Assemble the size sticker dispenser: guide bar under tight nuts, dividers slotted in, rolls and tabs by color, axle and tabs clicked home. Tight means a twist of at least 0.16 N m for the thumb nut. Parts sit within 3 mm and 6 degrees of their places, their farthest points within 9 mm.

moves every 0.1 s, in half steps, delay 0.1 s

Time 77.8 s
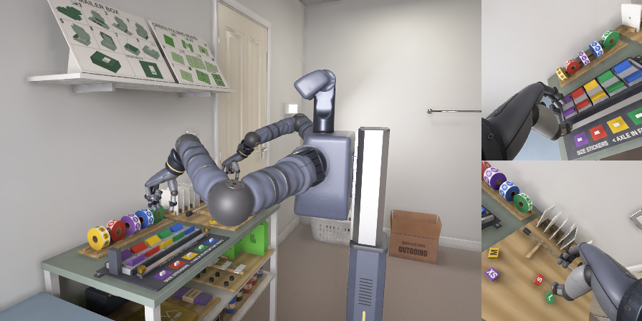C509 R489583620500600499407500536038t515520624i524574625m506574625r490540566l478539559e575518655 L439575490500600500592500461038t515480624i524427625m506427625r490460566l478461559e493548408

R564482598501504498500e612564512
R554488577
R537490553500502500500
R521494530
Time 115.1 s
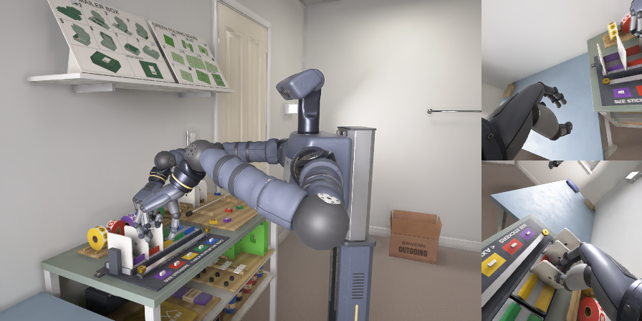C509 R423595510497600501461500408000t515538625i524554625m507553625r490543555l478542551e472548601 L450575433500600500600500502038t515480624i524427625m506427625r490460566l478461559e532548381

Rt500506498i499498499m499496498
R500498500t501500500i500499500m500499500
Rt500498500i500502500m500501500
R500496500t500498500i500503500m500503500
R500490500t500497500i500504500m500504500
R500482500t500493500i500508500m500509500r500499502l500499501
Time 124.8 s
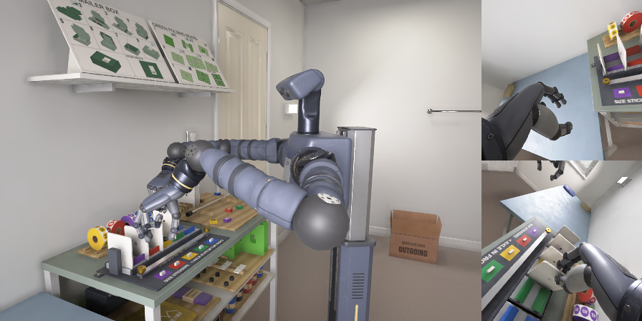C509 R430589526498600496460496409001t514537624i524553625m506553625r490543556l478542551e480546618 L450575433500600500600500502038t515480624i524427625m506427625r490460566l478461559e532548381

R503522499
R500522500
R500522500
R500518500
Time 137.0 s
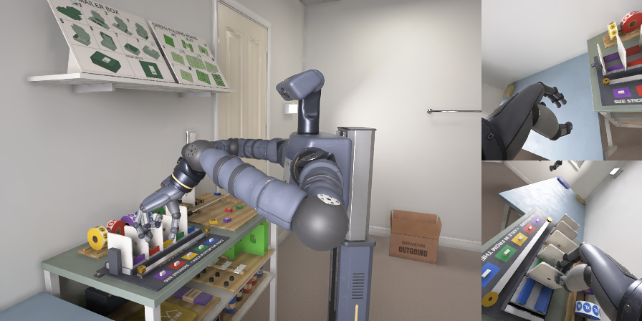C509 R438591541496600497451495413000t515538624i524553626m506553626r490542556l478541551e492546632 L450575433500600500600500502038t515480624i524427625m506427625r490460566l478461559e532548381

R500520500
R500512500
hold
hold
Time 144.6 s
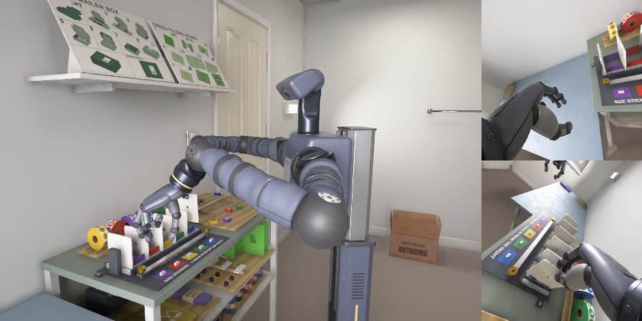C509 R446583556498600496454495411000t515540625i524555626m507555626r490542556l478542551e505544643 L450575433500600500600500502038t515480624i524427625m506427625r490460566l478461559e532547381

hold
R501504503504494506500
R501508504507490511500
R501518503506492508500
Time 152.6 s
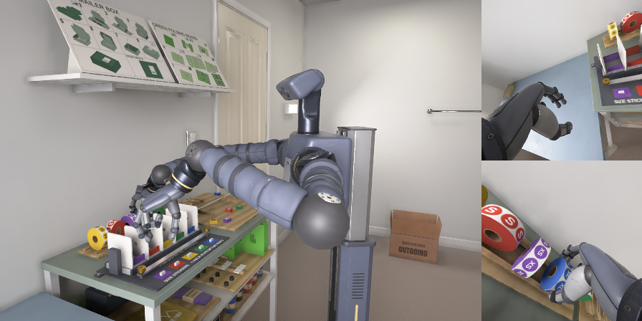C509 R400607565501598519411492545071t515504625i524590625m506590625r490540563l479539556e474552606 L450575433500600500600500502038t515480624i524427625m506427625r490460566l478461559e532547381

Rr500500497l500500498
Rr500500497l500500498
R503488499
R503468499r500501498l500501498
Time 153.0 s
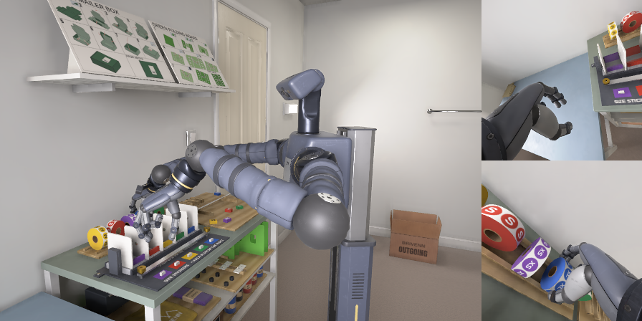C509 R400607565501598519411492545071t515504625i524590625m506590625r490540559l479540553e474552606 L450575433500600500600500502038t515480624i524427625m506427625r490460566l478461559e532547381

R503436499e499464504
R509408499e501450509
R522394492r499501499l500501499e502448507
R534396486499500497500e503452505
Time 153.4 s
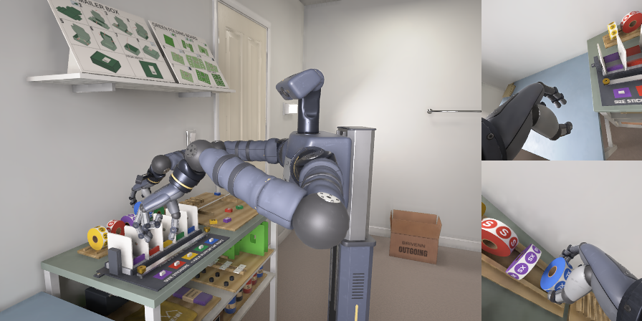C509 R401595565501598519411492545071t515504625i524590625m506590625r491541557l479540552e474545607 L450575433500600500600500502038t515480624i524427625m506427625r490460566l478461559e532547381

R552408477e504456506
R573428470499500496500r500502499l500501500e508464509
R591456463497500495500e508466509
R600480460498500493500e509452505
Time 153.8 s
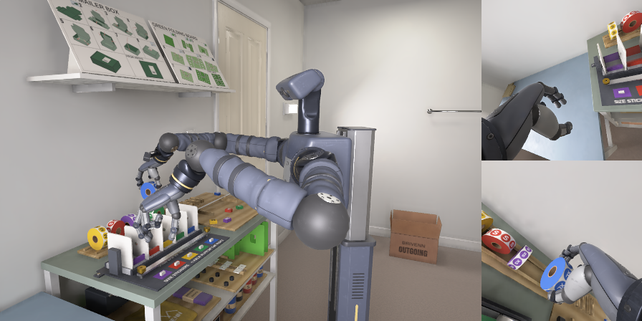C509 R412576560502598518411494545071t515504625i524590625m506590625r490542556l478542551e476536609 L450575433500600500600500502038t515480624i524427625m506427625r490460566l478461559e532548381

R600508460498500493500e508450501
R595538462498500493500e506454494
R580564468497502495500e501476492
R559586475497502495500e491512489
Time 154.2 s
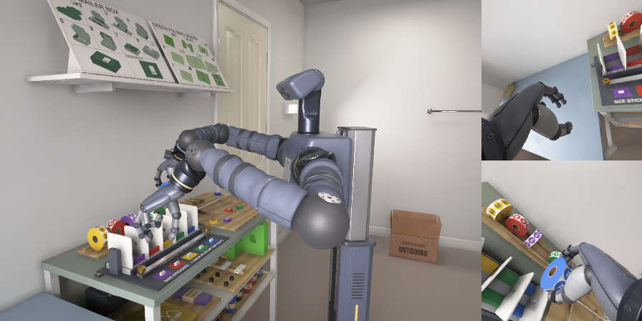C509 R433577552506598517411497545071t515504625i524590625m506590625r490543556l478542551e477526610 L450575433500600500600500502038t515480624i524427625m506427625r490460566l478461559e532547381

R537590485497500495500e488538492
R517576493e490536492
R507552498
R503528499
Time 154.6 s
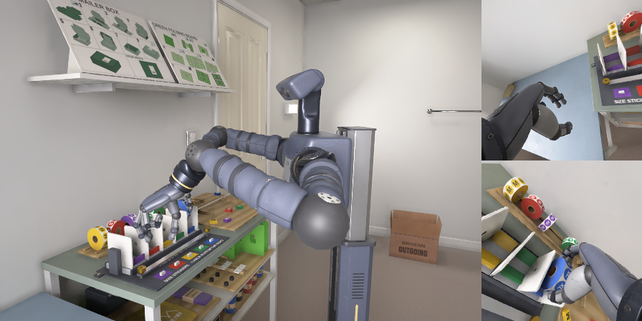C509 R442594548508598515411500545071t515504625i524590625m506590625r490543556l478542551e475531607 L450575433500600500600500502038t515480624i524427625m506427625r490460566l478461559e532547381

R503512499
hold
hold
hold
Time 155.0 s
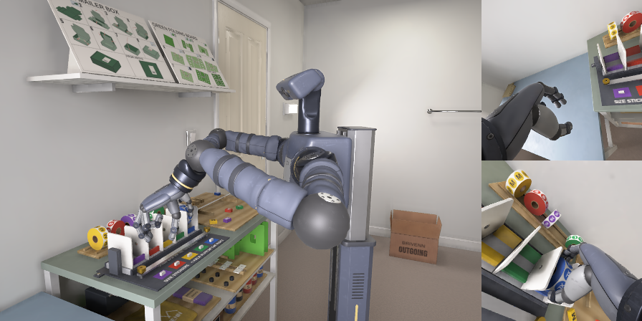C509 R442598548508598515411500545071t515504625i524590625m506590625r490543556l478542551e475533607 L450575433500600500600500502038t515480624i524427625m506427625r490460566l478461559e532547381

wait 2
R499506502
R499514502502500501500
R499520502
R500522500
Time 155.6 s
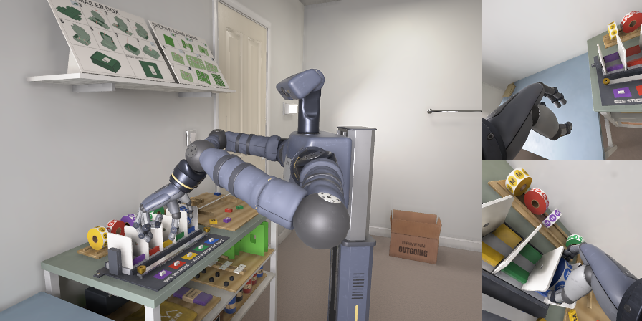C509 R442600548508598516411500545071t515504625i524590625m506590625r490543556l478542551e475534607 L450575433500600500600500502038t515480624i524427625m506427625r490460566l478461559e532547381

R500518500
R500510500
hold
hold
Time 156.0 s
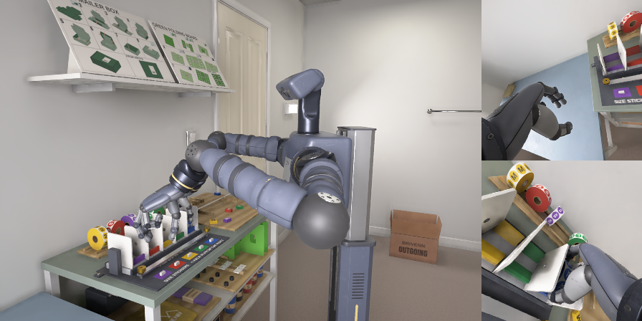C509 R442603548508598516411500545071t515504625i524590625m506590625r490543556l478542551e474536606 L450575433500600500600500502038t515480624i524427625m506427625r490460566l478461559e532547381

Rt500513500i500493501m500494500
Rt500504500i500498500m500498500
R500498500t500499500i500501500m500501500
R500496500t500498500i500502500m500502500
R500488500t500497500i500503500m500503500
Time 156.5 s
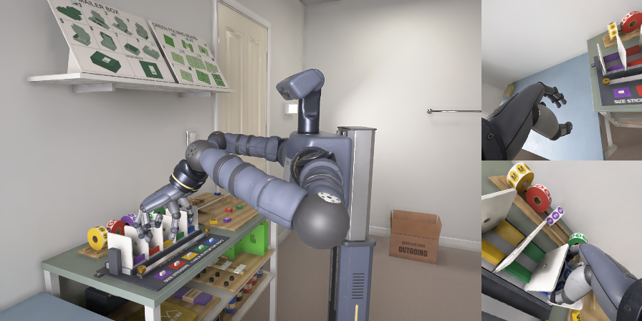C509 R442603548508598516411500545072t515503624i524591625m506590625r490543556l478542551e474536606 L450575433500600500600500502038t515480624i524427625m506427625r490460566l478461559e532547381

R502482501t500496500i500504500m500505500
R502474501t500493500i500507500m500508500r500498504l501498503
R500470500m500506500r500499503l500499503
R500478500r500498506l500499504
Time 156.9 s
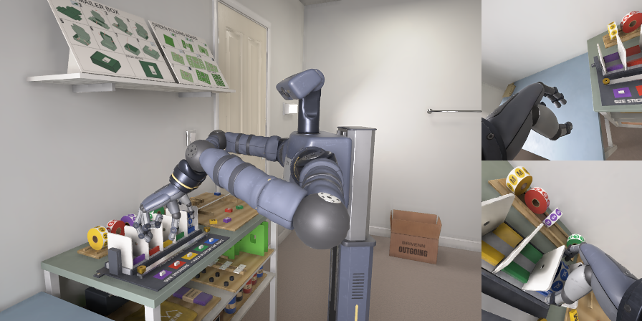C509 R442600548508598516411500545084t515497624i524597625m506596625r490543557l478542552e475535607 L450575433500600500600500502038t515480624i524427625m506427625r490460566l478461559e532547381

Rr500499504l500499502
Rr500500504l501498504
Rr500500502l501499504
R500496500t500501500i500499500m500499500r500499503
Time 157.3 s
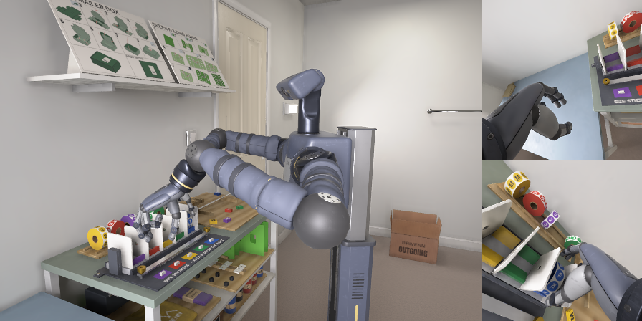C509 R442597548508598516411500545090t515494624i524600625m506599625r490541563l478540556e475533607 L450575433500600500600500502038t515480624i524427625m506427625r490460566l478461559e532547381

R499478502500498500500t500506501i500497501m500497500e504482501
R496458505500494500500t500501500i500499500m500499500l500500501e509470510
R485446518500476500500t500505501i500497500m500497500l501500500
R473446531499458502500t500498500i500500499m500501500l500500501
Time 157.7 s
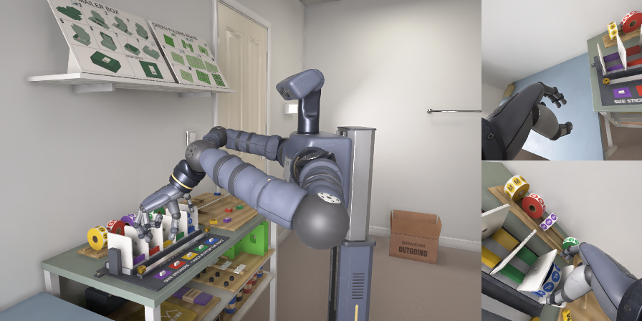C509 R441592549508598516410500543085t515497625i524598626m506597625r490540566l479539559e476530608 L450575433500600500600500502038t515480624i524427625m506427625r490460566l478461559e532547381

R463462540501446504500m500501500
R462482544501442504500t500498499i500501500m500501500
R462496544499442502500
R461504542499442502500e554514567
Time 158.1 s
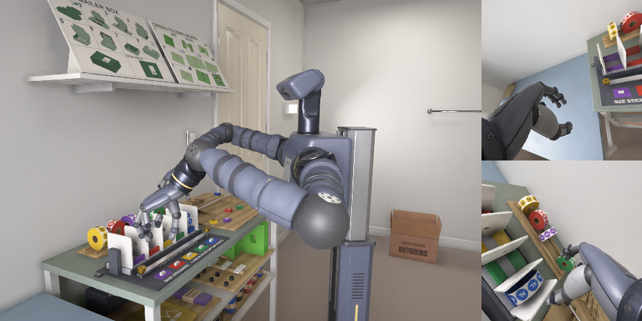C509 R434584556499598518400498508087t515496625i524598625m506598625r490540566l479539560e485528622 L450575433500600500600500502038t515480624i524427625m506427625r490460566l478461559e532548381

R460510544499442504500e554516560
R462514544499442504500e550524553
R464520545499440504500e546524545
R462522544497440503500
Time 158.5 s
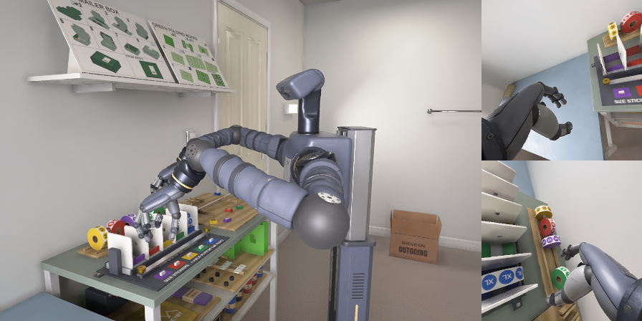C509 R425586565490598515406496466086t515496624i524597625m506598625r490540566l479539560e496532635 L450575433500600500600500502038t515480624i524427625m506427625r490460566l478461559e532547381

R462522544497444503500
R463522542497446503500
R463522540499446504500
R461522540499448502500e487540494
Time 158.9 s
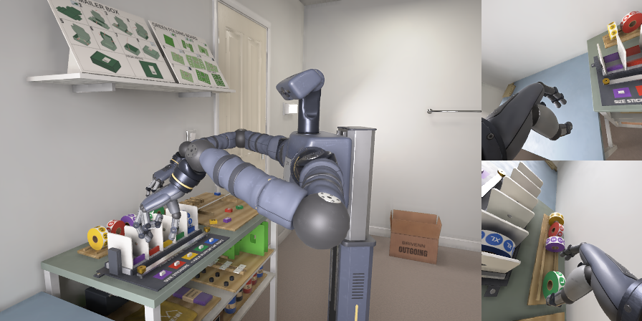C509 R418590573484598509425494434086t515496624i524597625m506598625r490540566l479539560e501536640 L450575433500600500600500502038t515480624i524427625m506427625r490460566l478461559e532547381

R468520533497454501500e484544490
R477518524497464501500
R487512515499476502500
R494504506499488502500
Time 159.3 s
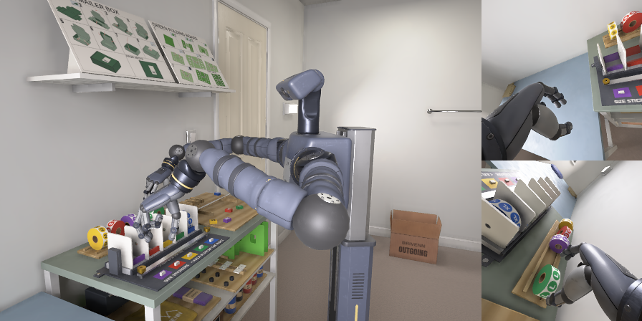C509 R410595581481598500455492411086t515496624i524597625m506598625r490540566l479539560e498544638 L450575433500600500600500502038t515480624i524427625m506427625r490460566l478461559e532548381

hold
hold
hold
R499500502
hold
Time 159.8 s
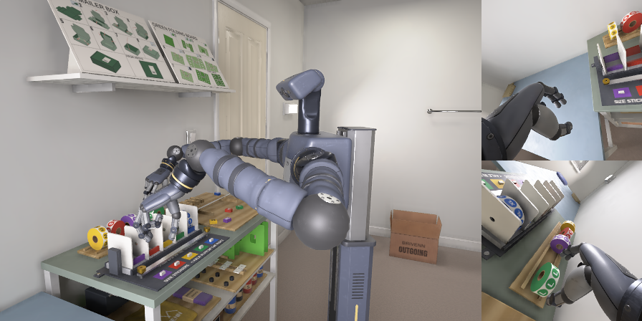C509 R409595582481598499460491409086t515496624i524597625m506598625r490540566l479539560e498545638 L450575433500600500600500502038t515480624i524427625m506427625r490460566l478461559e532548381

hold
R502524501500498500500
R501546503
R499552502
R498544499
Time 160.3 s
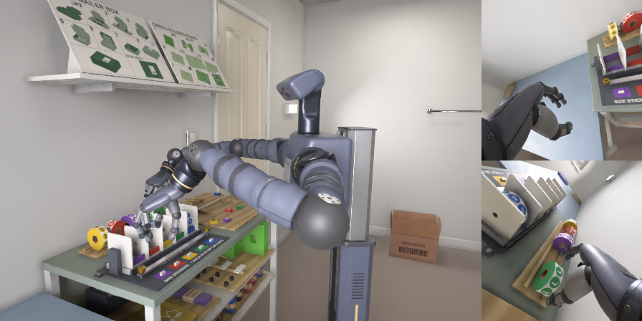C509 R409600583481598499460491409086t515496624i524597625m506598625r490540566l479539560e497548637 L450575433500600500600500502038t515480624i524427625m506427625r490460566l478461559e532548381

R501530498502498501500
R500514500
R500504500500500500500
hold
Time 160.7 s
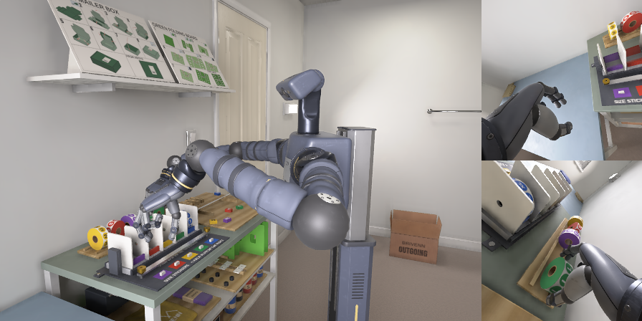C509 R409607583481598499461492408086t515496624i524597625m506598625r490540566l479539560e497550637 L450575433500600500600500502038t515480624i524427625m506427625r490460566l478461559e532548381

hold
Rt500505500i500496500m500496500
Rt500506500i500495500m500495500
Rt500505500i500495500m500495500
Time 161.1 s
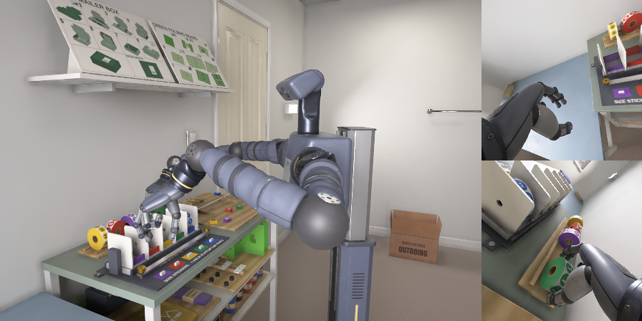C509 R409607583481598499461491408081t515499624i524595625m506596625r490540566l479539560e497551637 L450575433500600500600500502038t515480624i524427625m506427625r490460566l478461559e532548381

Rt500505500i500495500m500495500
Rt500505500i500495500m500495500
Rt500501500i499500500m500495500
Rt500505500i500498500m500499500l500500499
Rt500512501i500495501m500497500r500501498l500500498
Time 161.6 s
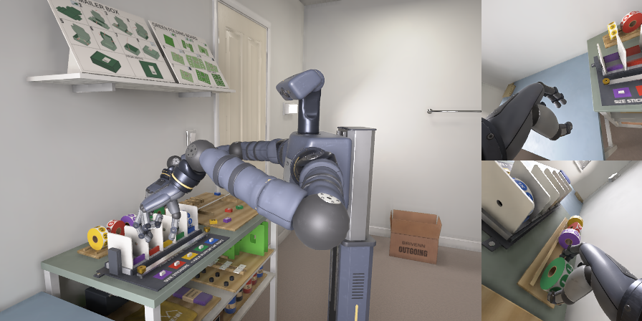C509 R409607582481598499461491408073t515502624i523591625m506590625r490540566l479539560e497551637 L450575433500600500600500502038t515480624i524427625m506427625r490460566l478461559e532548381

Rt500518500i500492500m500494499r500500497l501500497
Rt500518500i499491500m500492499r500500497
Rr500500497l501501497
Rt501517500r500500497
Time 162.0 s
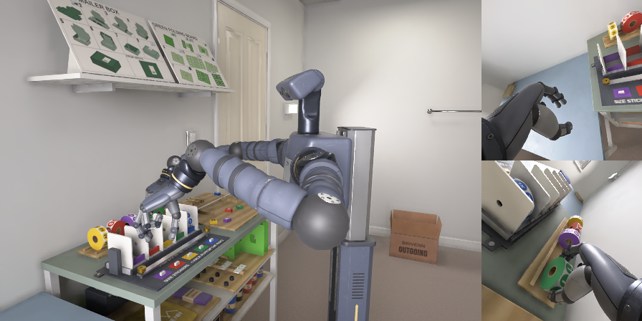C509 R409607583481598499461491408071t515504625i524591625m506590625r490540563l479539557e497551637 L450575433500600500600500502038t515480624i524427625m506427625r490460566l478461559e532548381

Rr500500497l500500498
Rr500500497l500500498
hold
R502498501r500501498l500501498
R502480501
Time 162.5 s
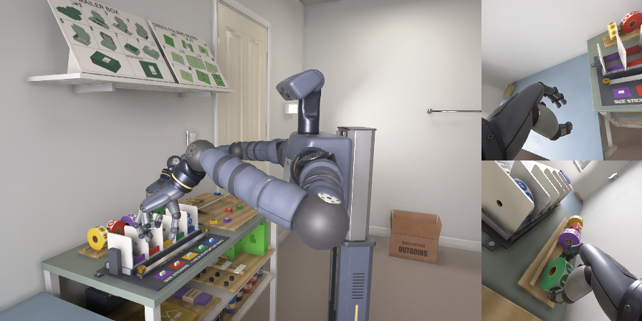C509 R409607583481598499461491408071t515504625i523591625m506590625r490540559l479540554e497551637 L450575433500600500600500502038t515480624i524427625m506427625r490460566l478461559e532548381

R501456498500502500500e499478502
R503428491500508500500t502517499r499501499l500501498e504460506 Le500502500
R511410480502518501500
R518406466503532499500
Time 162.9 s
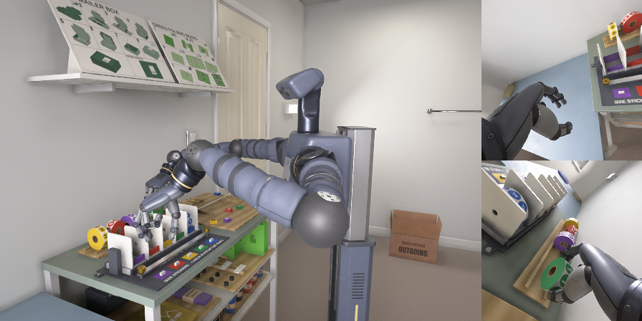C509 R409599582481598499459491409071t515504625i523591625m506590625r490541557l478541552e497546637 L450575433500600500600500502038t515480624i524427625m506427625r490460566l478461559e532547381

R525414451503542499500r500501499
R530432443501550496500
R529450440501554496500
R529464438501556496500
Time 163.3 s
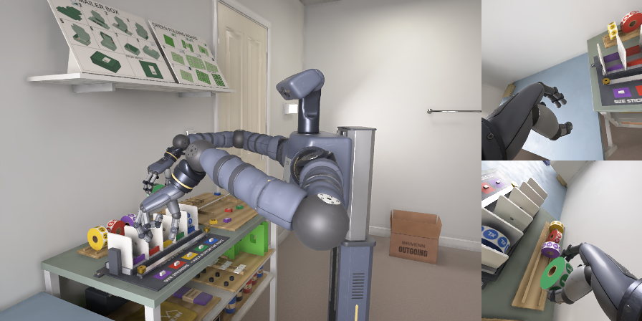C509 R414581573483598507434494425071t516505624i523591625m506590625r490542556l478542551e499535638 L450575433500600500600500502038t515480624i524427625m506427625r490460566l478461559e532548381

R529472438501558498500e470458465
R527478439501558498500t500516500i500491501r500501500e463456454
R527484439501556498500e456460443
R529488440501556498500e451466433
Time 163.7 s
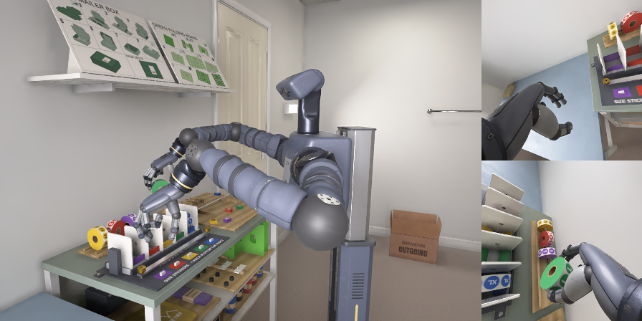C509 R421575560489598514409496458071t516505624i524591625m506590625r490543556l478542551e493526631 L450575433500600500600500502038t515480624i524427625m506427625r490460566l478461559e532548381

R529492440501556498500e450468424
R528494442499556496500e452470416
R528498442499556496500
R527498444499554497500
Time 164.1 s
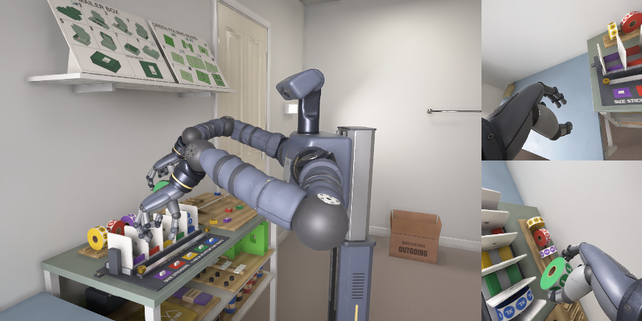C509 R427573548497598517400498498071t515504625i524591626m506590625r490543556l478542551e483519616 L450575433500600500600500502038t515480624i524427625m506427625r490460566l478461559e532548381

R527504446499552497500
R522528455499544497500
R516556465501532498500
R511582480501520498500e478534459
